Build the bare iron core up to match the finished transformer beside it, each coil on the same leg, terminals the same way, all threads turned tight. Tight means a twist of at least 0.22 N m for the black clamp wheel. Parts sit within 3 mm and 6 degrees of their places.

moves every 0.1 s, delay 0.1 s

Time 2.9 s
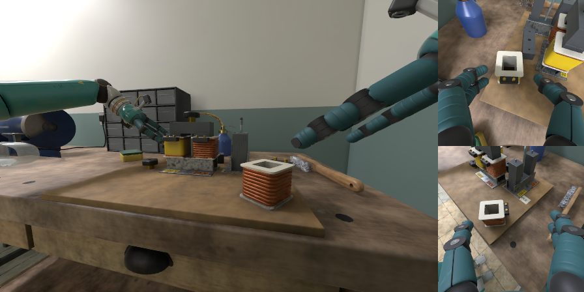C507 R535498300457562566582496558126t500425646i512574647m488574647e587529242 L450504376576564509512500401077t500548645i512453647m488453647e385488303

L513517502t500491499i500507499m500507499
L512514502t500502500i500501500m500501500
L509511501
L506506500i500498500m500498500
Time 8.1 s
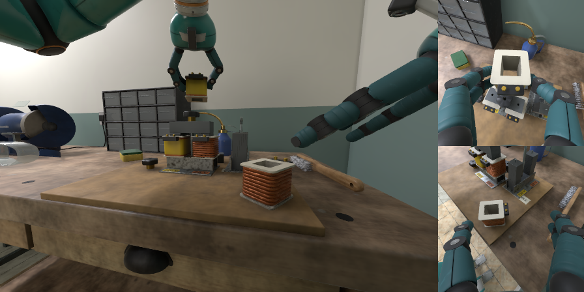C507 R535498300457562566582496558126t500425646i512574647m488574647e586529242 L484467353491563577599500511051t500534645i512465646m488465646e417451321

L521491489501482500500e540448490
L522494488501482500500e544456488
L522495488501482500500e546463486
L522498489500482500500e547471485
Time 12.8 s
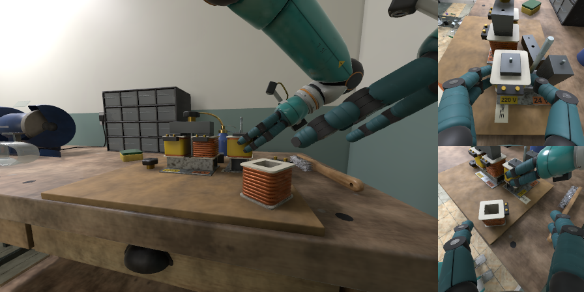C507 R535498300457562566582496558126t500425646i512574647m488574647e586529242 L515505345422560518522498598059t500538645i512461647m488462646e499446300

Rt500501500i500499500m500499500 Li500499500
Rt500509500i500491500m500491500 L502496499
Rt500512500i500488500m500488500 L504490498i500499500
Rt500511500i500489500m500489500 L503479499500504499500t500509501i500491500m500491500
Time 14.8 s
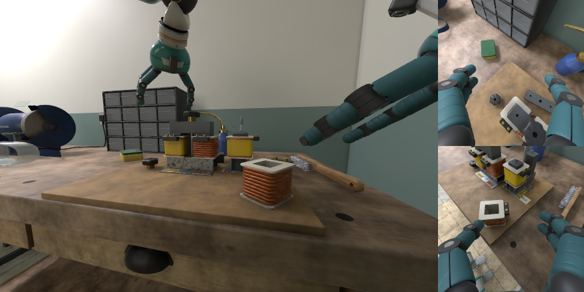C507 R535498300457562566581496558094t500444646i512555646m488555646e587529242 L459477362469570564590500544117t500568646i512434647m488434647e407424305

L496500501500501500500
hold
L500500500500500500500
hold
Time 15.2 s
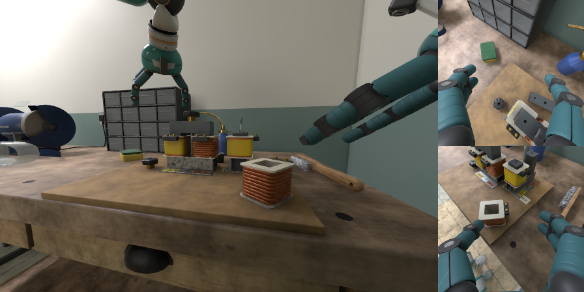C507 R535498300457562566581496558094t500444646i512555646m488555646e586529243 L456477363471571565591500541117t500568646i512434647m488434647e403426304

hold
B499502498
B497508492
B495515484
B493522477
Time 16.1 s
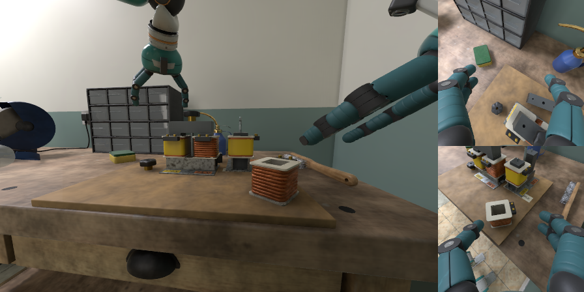C507 R535498300457562566581496558094t500444646i512555646m488555646e586529242 L456477363471571564591500541117t500568646i512434647m488434647e403426304

B490530468
B492526472
B493521478
B495514486
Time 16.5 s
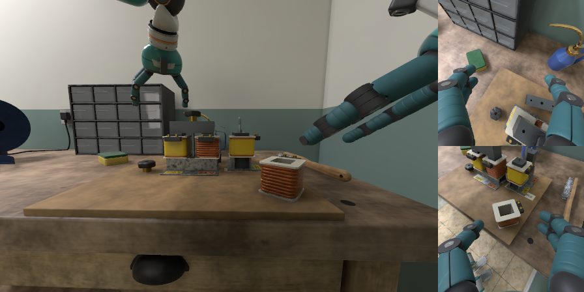C507 R535498300457562566582496558094t500444646i512555646m488555646e588529243 L456477363471571564591500541117t500568646i512434647m488434647e403426303

B498506494
hold
hold
hold
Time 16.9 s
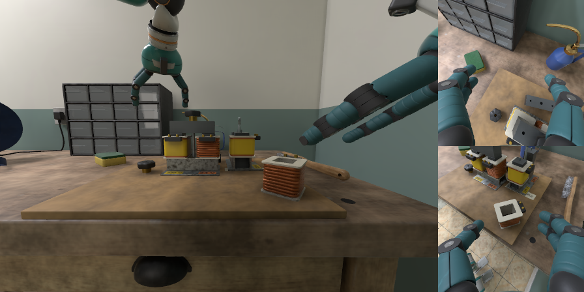C507 R535498300457562566582496558094t500444646i512555646m488555646e586529243 L456477363471571564591500541117t500568646i512434647m488434647e402426304

hold
hold
hold
hold
R499501506499495500500e509495499
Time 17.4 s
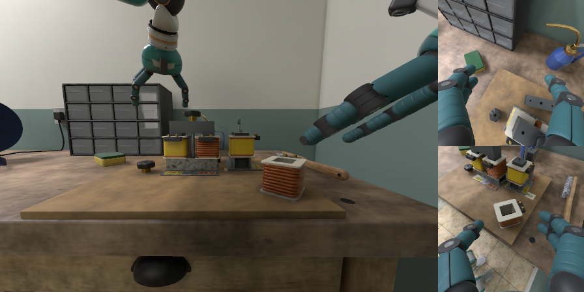C507 R535498300457562566582496558094t500444646i512555646m488555646e586529243 L456477363471571564591500541117t500568646i512434647m488434647e403426304

R499503512498490500500e518490498
R500506515497486500500e521487498
R500509515496484500500e518487499
R498510511497487500500e510492498
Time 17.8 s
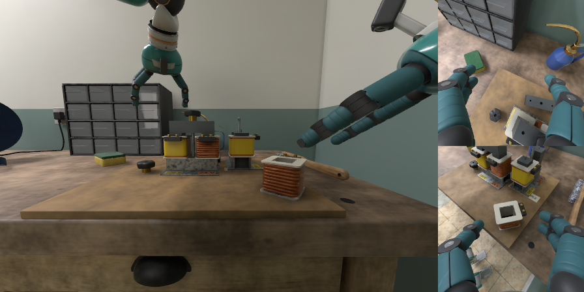C507 R534499304449564558573497568094t500444646i512555646m488555646e592525242 L456477363471571564591500541117t500568646i512434647m488434647e403426304

R497510505498491500500
R498506501
hold
hold
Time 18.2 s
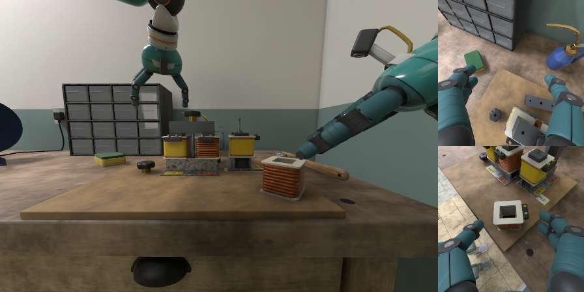C507 R533503306441566547563500578094t500444646i512555646m488555646e595524241 L456477363471571564591500541117t500568646i512434647m488434647e403426304

R498504501t500503500i500496500m500496500
R495508503t500509501i500493501m500493501
R492511506t500503500i500497500m500497500
R491513508t500510500i500492500m500492500
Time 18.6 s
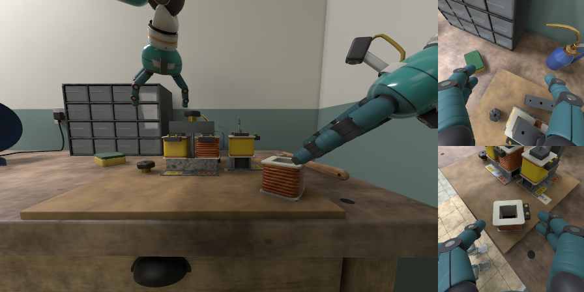C507 R532506307442566548563500578085t500449646i512551647m488551647e594525241 L456477363471571564591500541117t500568646i512434647m488434647e403426304

R490514508t500498500i500501500m500501500
R491513507t500497500i500502500m500502500
R493511506t500495499
R495508504
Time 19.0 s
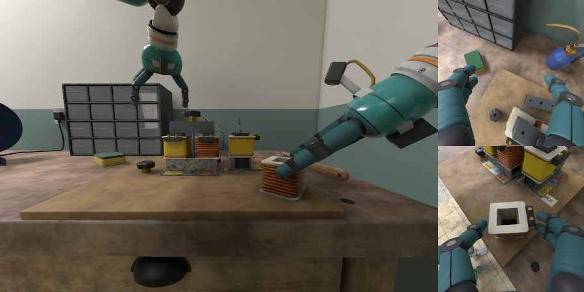C507 R528511310442566548563500578084t500449646i512550647m488550647e591527241 L456477363471571564591500541117t500568646i512434647m488434647e403426304

R497504502
hold
R500500500
Rt500507500i500496500m500496500
Rt500508500
Rt500506500i500495500m500495500
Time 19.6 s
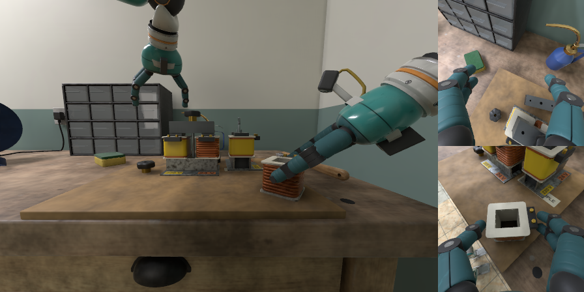C507 R527513311442566548563500578085t500449645i512551647m488551647e590528240 L456477363471571564591500541117t500568646i512434647m488434647e403426304

Rt500502500i500495500m500495500
Ri500495500m500495500
Ri500501500m500495500
Rt500502500i500501500m500495500
Rt500503500m500495500
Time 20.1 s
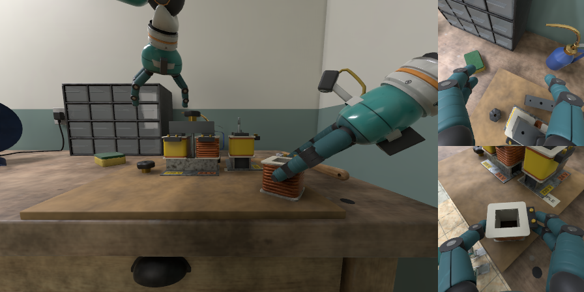C507 R527513311442566548563500578074t500454645i512547647m488543647e590528240 L456477363471571564591500541117t500568646i512434647m488434647e403426304

Rt500505500m500495500
Rt500500501m500495500
Rt500499500m500495500
Rm500495500
Rm500495500
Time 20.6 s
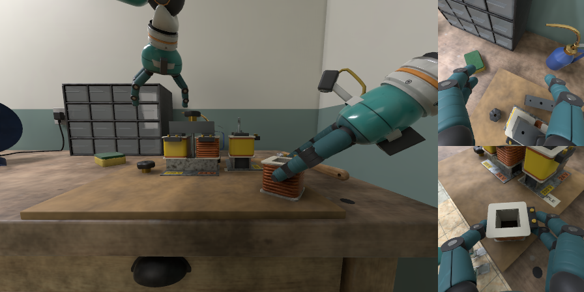C507 R527513311442566548563500578070t500454645i512548647m488535647e590528240 L456477363471571564591500541117t500568646i512434647m488434647e403426304

Rm500495500
Rm500495500
Rt500508500i500495500m500495499
Rt500523497i500483499m500485496
Rt500535492i500473497m500475493
Rt500537490i500472496m500472491
R500496500t500538489i500470495m500470491
R500492500
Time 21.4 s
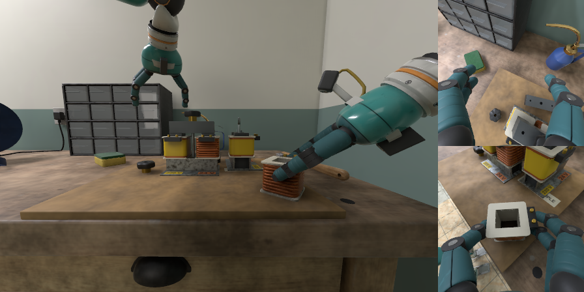C507 R527513311442566548563500578064t500458645i512545647m488532647e590528240 L456477363471571564591500541117t500568646i512434647m488434647e403426304

R500486500
R500482500
R500482500
R500487499
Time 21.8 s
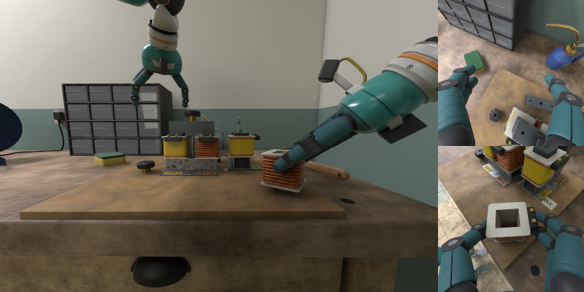C507 R527508311442566548563500578064t500458645i512545647m488532646e590526243 L456477363471571564591500541117t500568646i512434647m488434647e403426304

R501493499
hold
R500498500
hold
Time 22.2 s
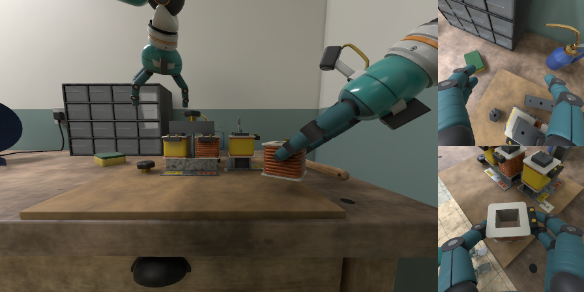C507 R527505311442566548563500578064t500458645i512545647m488532646e591524245 L456477363471571564591500541117t500568646i512434647m488434647e403426304

hold
R500493499
R498485499500502501500
R493473502500507501500
R488464508500513501500
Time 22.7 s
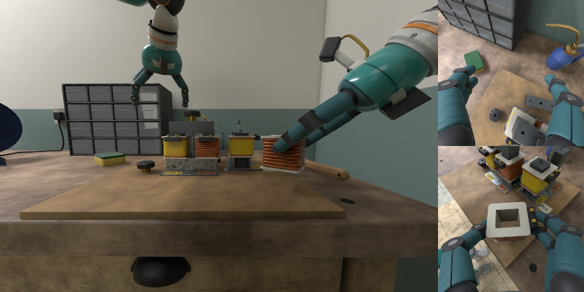C507 R526501311443566549565500576064t500458645i512545647m488532646e591522247 L456477363471571564591500541117t500568646i512434647m488434647e403426304

R484460520501516500500e494463536
R483461530501517500500e491458537
R485466538500518501500e482461534
R485470542500518501500
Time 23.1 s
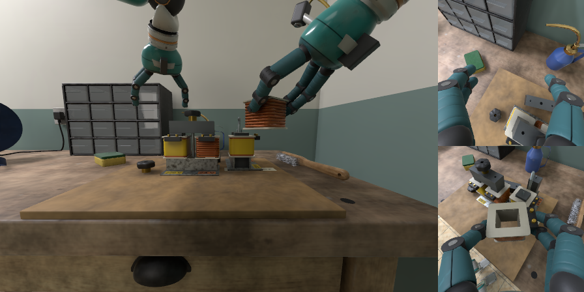C507 R520485322456565562581500558064t500458645i512545647m488532646e587508261 L456477363471571564591500541117t500568646i512434647m488434647e403426304

R487475545501518501500
R489480547501519501500
R491485549501519501500
R492490551501518500500
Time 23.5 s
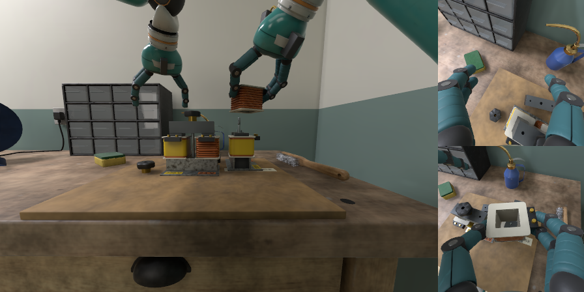C507 R515477339472565570593500537064t500458645i512545647m488532646e576494273 L456477363471571564591500541117t500568646i512434647m488434647e403426304

R495501549501517500500
R497510545501517500500
R499519529501515500500e484499503
R500524512501511500500e492509499
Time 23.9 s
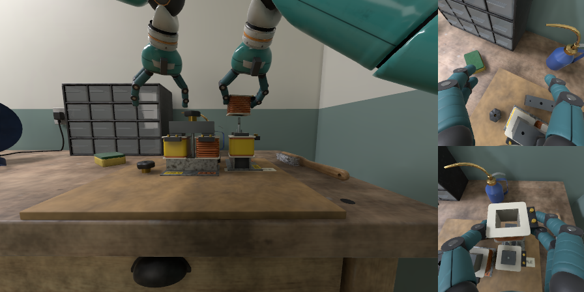C507 R513478362493565576600500509064t500458645i512545647m488532647e563485279 L456477363471571564591500541117t500568646i512434647m488434647e403425304

R501523502501507500500e498513497
R500515499501504500500
R500508499
hold
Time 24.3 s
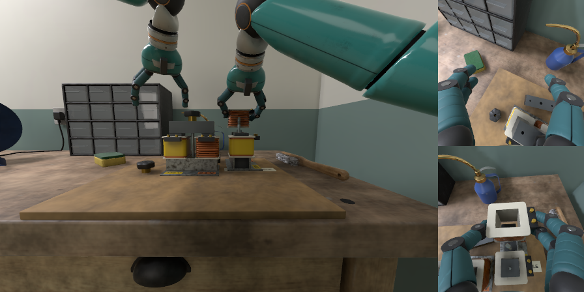C507 R513486364501564577600500499064t500458645i512545647m488532646e561489278 L456477363471571564591500541117t500568646i512434647m488434647e403426304

R500499499
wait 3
R499501499500500499500
R498504499
R497506499500500499500
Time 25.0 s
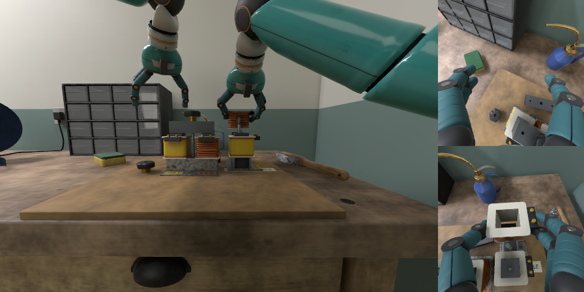C507 R513488364501564577600499499064t500458645i512545647m488532646e561490278 L456477363471571564591500541117t500568646i512434647m488434647e403426304

R499505499
R500506499
R500509499
R500514500
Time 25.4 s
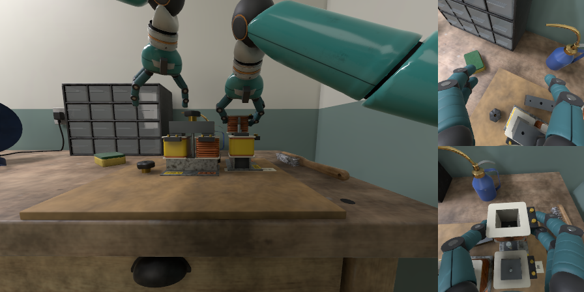C507 R512491364502564577600498499064t500458645i512545647m488532646e561492277 L456477363471571564591500541117t500568646i512434647m488434647e403426304

R500518500
R500520499
R500519499
R500515499e503508497
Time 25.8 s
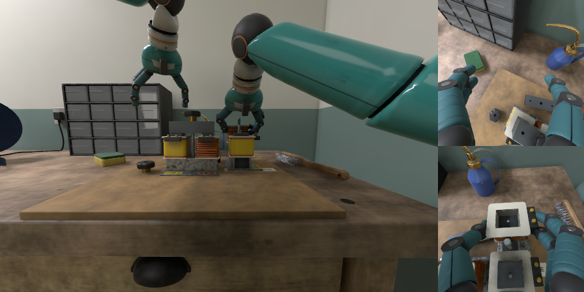C507 R512499364502564577600498499064t500458645i512545647m488532646e561497276 L456477363471571564591500541117t500568646i512434647m488434647e403426304

R500510499e503505498
R500505499e502503499
R499503499e501502499
R500501499
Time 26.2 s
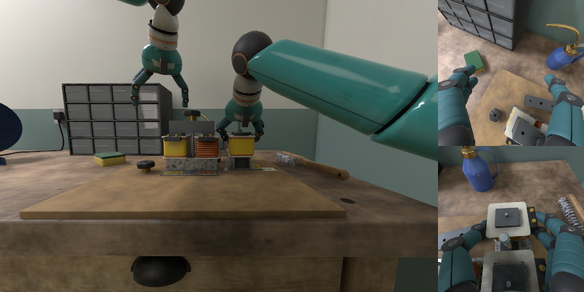C507 R512504364502564577600498499064t500458645i512545647m488532646e562500274 L456477363471571564591500541117t500568646i512434647m488434647e403426304

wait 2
R500501500t500520497i500484499m500484497
R500500500t500499500i500500501m500499500
Rt500498500i500501500m500501500
Rt500498500i500503500m500503500
Rt500497500i500503500m500503500
Rt500493500i500508500m500512500
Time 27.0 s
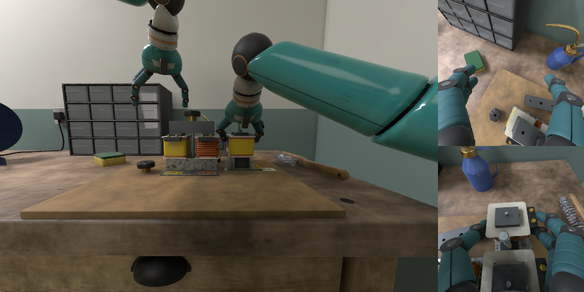C507 R512504364502564577600498499069t500455645i512547647m488534647e562500274 L456477363471571564591500541117t500568646i512434647m488434647e403426304

Rt500492500m500517500
Rt500496500i500503499m500513499
Ri500498499m500507499
R500497498i500496500m500502500 L504502499498501499500
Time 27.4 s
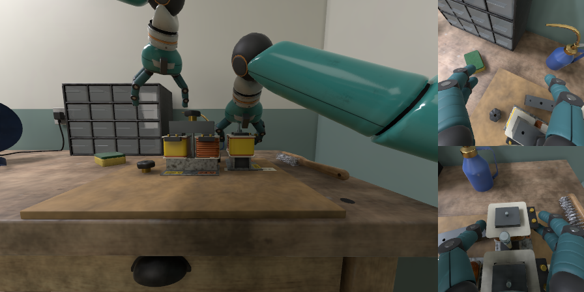C507 R512504364502564577600498499086t500448645i512554647m488549647e562500274 L456477363471571564591500541117t500568646i512434647m488434647e403426304

R501492496500499500500 L509504499495501498500
R504485488501496500500 L516509498490502496500
R508479479501492500500 L522514498486504494500
R513477469501490500500 L525517498484505493500
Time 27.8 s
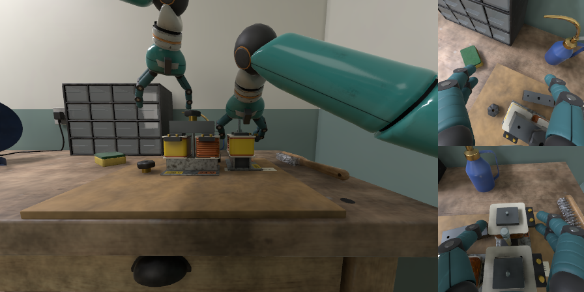C507 R513501361499564577600498502085t500449645i512550647m488551647e564500274 L460479362474576559592500540117t500568646i512434647m488434647e405425305

R515477462502488500500e532505489 L524519499483505493500
R516479458502487501500e534505486 L523520501483505494500
R517481457501487501500 L523521502483505494500
R517483457501487501500 L522522503483505494500
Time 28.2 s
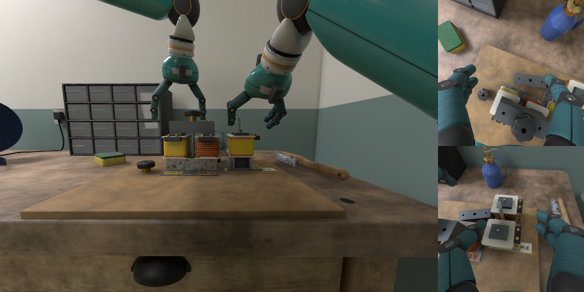C507 R518491346486561578598499519085t500449645i512550647m488551647e577502270 L470488361486591540595500533117t500568646i512434647m488434647e411427310

R517485456502487501500 L520524505483504494500
R517486456502487500500 L517525506483504495500
R517487455501486500500 L515527506483505495500
R516490458501487501500 L510523504486504496500
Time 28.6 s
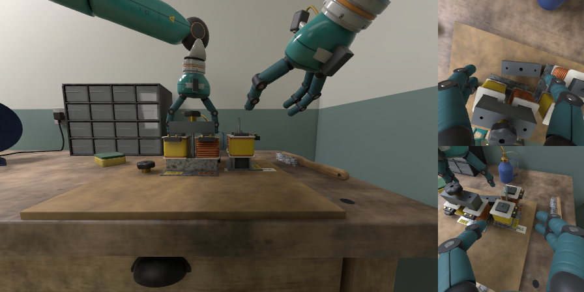C507 R525484327470559575593499537085t500449645i512550647m488551647e589506262 L479498363495599516596501526117t500568646i512434647m488434647e419432316

R514493462501489501500 L504518503490503497500e510510507
R510496471500492501500 L500510501495501498500
R506499481500495501500 L499504500
R503500491 L500501500500500500500
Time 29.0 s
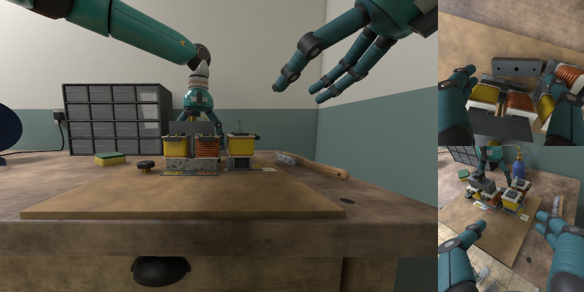C507 R531481311458557570586500552085t500449645i512550647m488551647e596508254 L482506364500600500598500522117t500568646i512434647m488434647e424437319

hold
hold
hold
R500500500 L502502501t500498500i500501500m500502500
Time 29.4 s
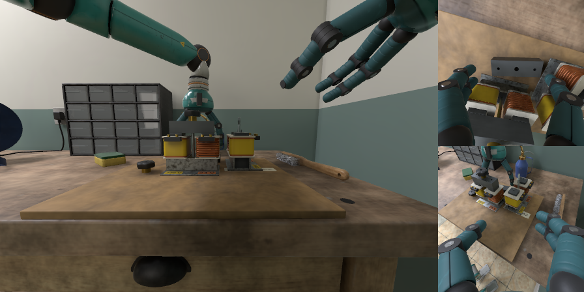C507 R532481308456557570585500553085t500449645i512550647m488551647e598509253 L482506364500600500598500522117t500568646i512434647m488434647e424437319

L505506502500499500500t500496501i500502501m500503501
L506510503t500488502i500509502m500509502
L506512503500499500500t500497501i500503501m500503501
L503515501t500490501i500508501m500508501
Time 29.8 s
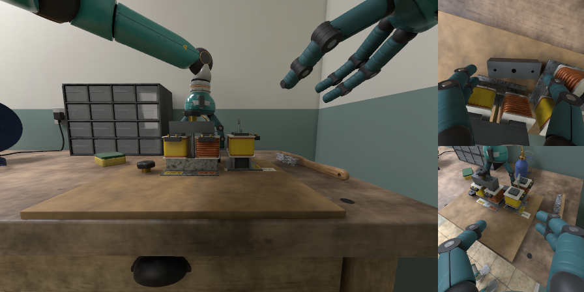C507 R532481308456557570585500553085t500449645i512550647m488551647e598509253 L484508365500600500597500523110t500564647i512436648m488437647e426438320

L501517500t500506499i500496499m500497499
L500515500t500506498i500496498m500495499
L499513500t500507498m500494499
L500506500t500503499m500497499
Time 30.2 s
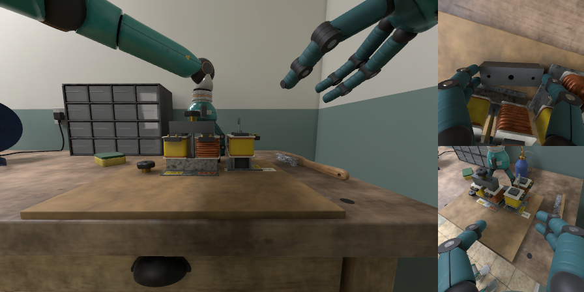C507 R532481308456557570585500553085t500449645i512550647m488551647e598509253 L484515365500600500597500523109t500564647i512437648m488438647e427441321

L500502500t500500499
Lt500499500
L500500500t500494500i500505500m500504500
Lm500505500
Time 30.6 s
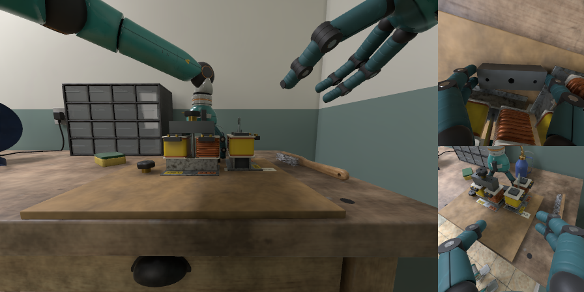C507 R532481308456557570585500553085t500449645i512550647m488551647e598509253 L484517365500600500597500523113t500566645i512435646m488435647e427442322

Li500506500m500505500
Lt500501500i500506500m500505500
Lt500503500i500501500m500505500
Lt500501500i500501500m500501500
Lt500486502i500512502m500511502
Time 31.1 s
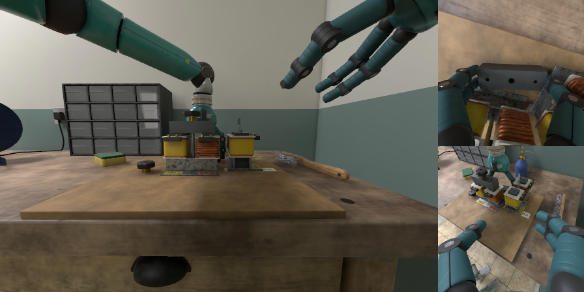C507 R532481308456557570585500553085t500449645i512550647m488551647e598509253 L484517365500600500597500523105t500563646i512441646m488441646e427442322

Lt500470501i500524501m500522501
Lt500459498i500533500m500532500
L500496500i500532499
L500492500t500460496i500534498m500533498
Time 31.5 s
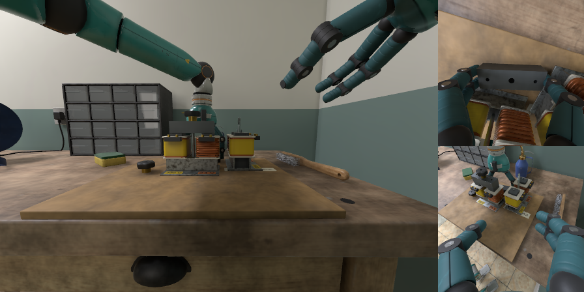C507 R532481308456557570585500553085t500449645i512550647m488551647e598509253 L484517365500600500597500523099t500560646i512443647m488443647e427442322

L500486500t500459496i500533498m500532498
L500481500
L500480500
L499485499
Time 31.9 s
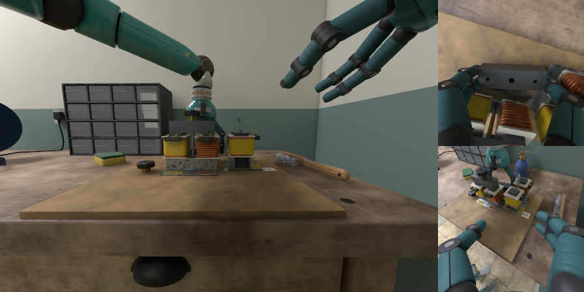C507 R532481308456557570585500553085t500449645i512550647m488551647e598509253 L484513365500600500597500523099t500560646i512443647m488444647e426440321

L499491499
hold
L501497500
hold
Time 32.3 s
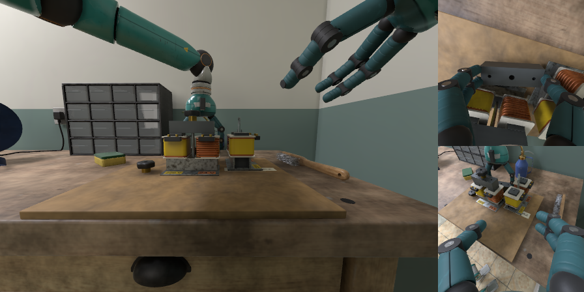C507 R532481308456557570585500553085t500449645i512550647m488551647e598509253 L484509365500600500597500523099t500560646i512443647m488444647e426439320

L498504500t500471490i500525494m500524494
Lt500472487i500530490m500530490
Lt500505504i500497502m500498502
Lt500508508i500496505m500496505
